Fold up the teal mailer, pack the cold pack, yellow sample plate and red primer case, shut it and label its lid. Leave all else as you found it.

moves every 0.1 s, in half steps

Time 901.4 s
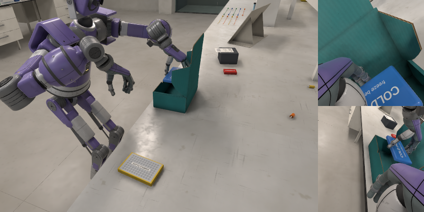C534 R458612445493600496575508565040t515520624i521574625m504574625r488575622e381590405 L520614484500600500407500537085t515503625i521403626m505403625r487403622e501588566

hold
Lt499470501m500510500r501506501
hold
L503498501
hold
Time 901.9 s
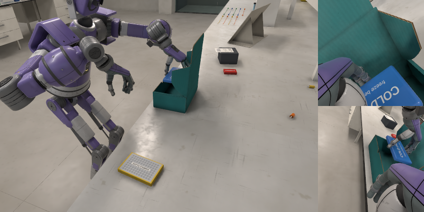C534 R458613445493600496575508565040t515520624i521574625m504574625r488575622e381590405 L520614484500600500407500537085t515503625i521403626m504403625r487403622e501589566

hold
hold
L500530500
L501562497
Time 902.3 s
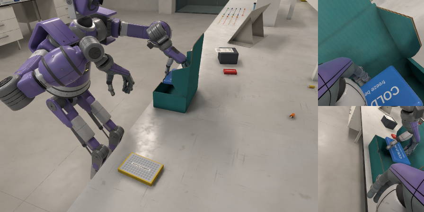C534 R458613445493600496575508565040t515520624i521574625m504574625r488575622e381590405 L520619484500600500407500537085t515503625i521403626m504403625r487403622e501590566

L501580497
L502576499
L500576500e493534509
L499572498e493530509
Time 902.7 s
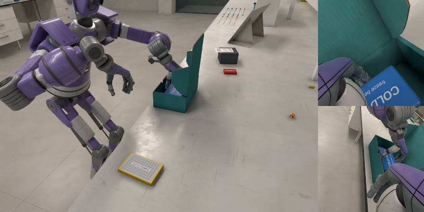C534 R458613445493600496575508565040t515520624i521574625m504574625r488575622e381590405 L521635484500600500407500537085t515503625i521403626m504403625r487403622e499599568

L499552498
L500532500
L500514500
hold
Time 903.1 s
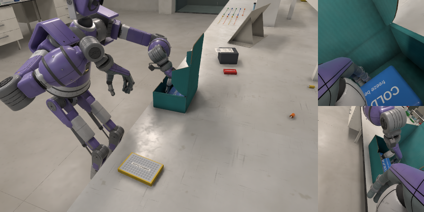C534 R458613445493600496575508565040t515520624i521574625m504574625r488575622e381590405 L521642484500600500407500537085t515503625i521403626m504403625r487403622e498602569

hold
L500500500t499477501i500514501m500507500r500504500
Lt500493501i500505501m500503500r500501500
Lt500501500i500499500m500499500r500499500
Lt500501500i500498500m500498500r500498500
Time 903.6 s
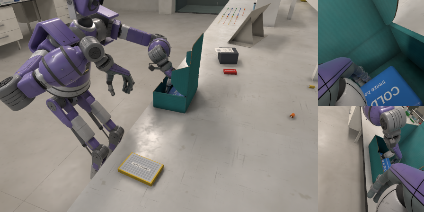C534 R458613445493600496575508565040t515520624i521574625m504574625r488575622e381590405 L521642484500600500407500537089t515506625i521402626m504402625r487403622e498603569

Lt500501500i500498500m500498500r500498500
Lt500501500i500498500m500497500r500497500
Lt500504499i500495499m500493500r500493500
Lt500505499i500495499m500493500r500493500
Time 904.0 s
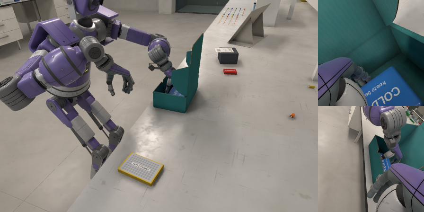C534 R458613445493600496575508565040t515520624i521574625m504574625r488575622e381590405 L521642484500600500407500537096t515509624i521398625m504397625r487397622e498603569

Li500496499r500494500
Li500498499
hold
hold
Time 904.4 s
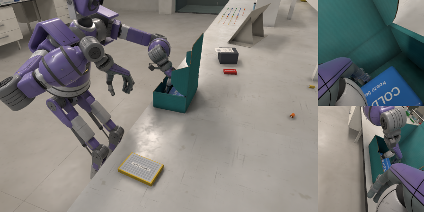C534 R458613445493600496575508565040t515520624i521574625m504574625r488575622e381590405 L521642484500600500407500537096t515512623i521398625m504394625r487393622e498603569

Li500497499
hold
hold
hold
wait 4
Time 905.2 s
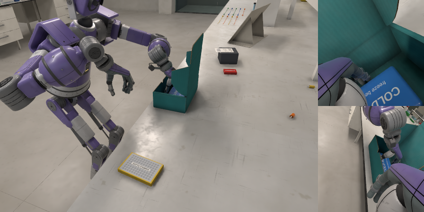C534 R458613445493600496575508565040t515520624i521574625m504574625r488575622e381590405 L521642484500600500407500537096t515512623i521396625m504394625r487393622e498603569

L500472500
L498440501
L496414500
L496406501e512450493
